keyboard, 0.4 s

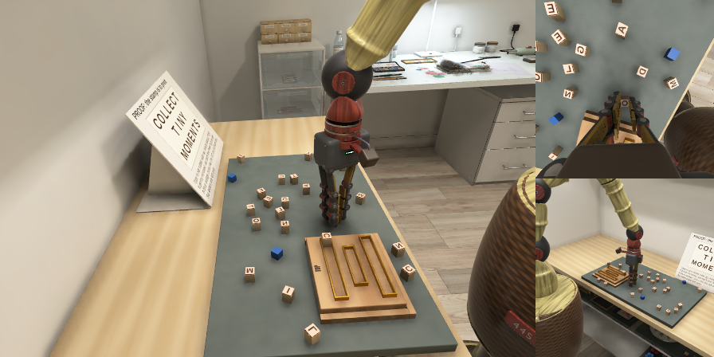R 122 424 543, 0 100 -1, 92 0 40, 15. Camera 472, -2 53 85, 100 5 0

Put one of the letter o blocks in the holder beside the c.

> r12 x15
